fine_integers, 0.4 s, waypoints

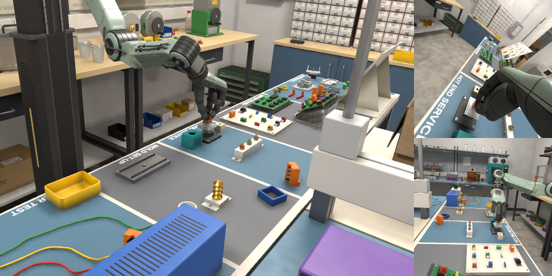R 666 -155 971, 3 5 -100, 37 93 6, 5, tips 20 42 148, 31 65 150, 8 67 150, -13 51 68. Camera 1037 -1266 1412, -29 86 -41, 94 34 6
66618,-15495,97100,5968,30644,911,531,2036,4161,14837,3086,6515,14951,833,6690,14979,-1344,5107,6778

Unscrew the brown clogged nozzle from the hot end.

66712,-15518,97184,1879,31300,925,661,2033,4054,14837,3094,6624,14953,837,6793,14980,-1341,5085,6815
